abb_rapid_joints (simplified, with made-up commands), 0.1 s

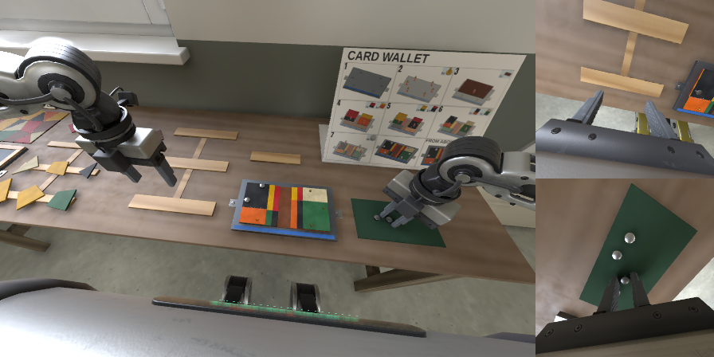R joints 59 73 -77 127 -107 82 -77, 323 -281 20, 0 0 -100, -75 -66 0, 21. L joints 109 75 -110 133 -87 87 56, 315 275 123, 0 1 -100, -3 -100 -1, 72. Torso joints 331. Base. Head 5 54. Camera 113 7 434, 58 6 -81, 10 -100 0
T_ROB_R: MoveAbsJ [59.3,73.1,-77.4,127.3,-107.1,81.9,-76.8], v10, fine, tool0;
T_ROB_R: g_MoveTo 21.0;
T_ROB_L: MoveAbsJ [109.5,74.6,-109.7,133.0,-87.2,86.6,56.0], v10, fine, tool0;
T_ROB_L: g_MoveTo 72.0;
Set_torso [331.0];
Set_base [0.0,0.0,0.0];
Set_head [5.5,54.0];

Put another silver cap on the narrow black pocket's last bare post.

T_ROB_R: g_MoveTo 0.0;
Set_base [0.0,-0.1,0.0];
Set_head [5.3,53.9];
